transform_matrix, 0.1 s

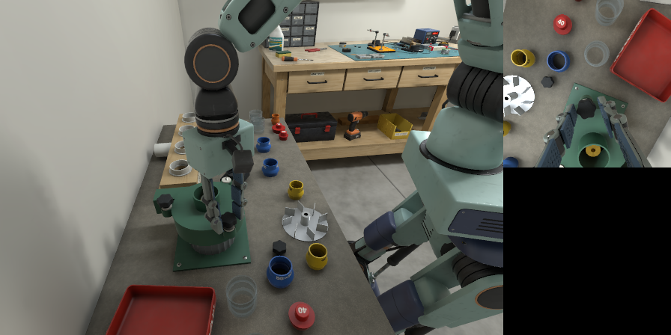R 482 213 149, -1 1 -100, 57 82 0, 40. Base. Camera 356 551 505, 18 -80 -57, -98 -21 -2
matrix: -0.823 0.568 -0.007 0.482 0.568 0.823 0.007 0.213 0.009 0.002 -1.000 0.149; gripper: 0.040
base: 0.000 0.000 0.000

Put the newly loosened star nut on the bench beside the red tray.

matrix: -0.484 0.875 -0.003 0.482 0.875 0.484 0.009 0.212 0.009 0.002 -1.000 0.149
